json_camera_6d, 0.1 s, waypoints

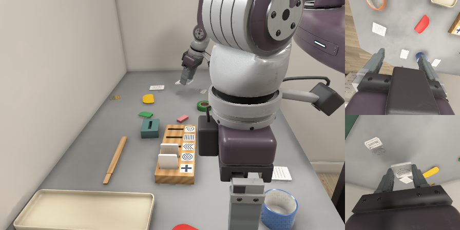R 62 -159 1092, -25 72 64, -54 45 -71, 49. L 81 106 318, 7 87 49, 10 -50 86, 94. Base. Camera 484, -6 -87 -49
{"right": {"position": [0.062, -0.159, 1.092], "rotation": [0.806, 0.525, -0.275, -0.536, 0.449, -0.715], "gripper": 0.049}, "left": {"position": [0.081, 0.106, 0.318], "rotation": [-0.993, 0.009, 0.119, 0.099, -0.499, 0.861], "gripper": 0.094}, "base": [0.000, 0.000, 0.000]}

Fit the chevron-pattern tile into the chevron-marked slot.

{"right": {"position": [0.051, -0.174, 1.060], "rotation": [0.899, 0.437, -0.007, -0.280, 0.563, -0.778], "gripper": 0.039}, "left": {"position": [0.082, 0.106, 0.318], "rotation": [-0.993, 0.008, 0.119, 0.099, -0.499, 0.861], "gripper": 0.094}, "base": [-0.001, 0.000, 0.000]}
